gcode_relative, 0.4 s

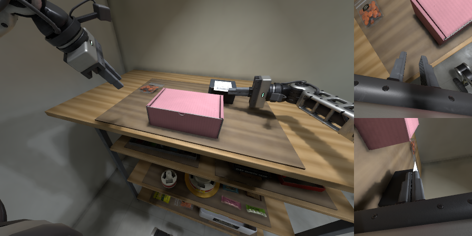R 624 -39 84, 9 99 -15, 1 15 99, 0. L 396 311 167, 52 -12 -85, -68 -66 -32, 26. Base. Camera 122 27 295, 75 25 -61, 32 -95 0

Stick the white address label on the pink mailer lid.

T1 G91 G1 X4.0 Y0.4 Z23.4 A0.0 B0.0 C0.0 S0.2
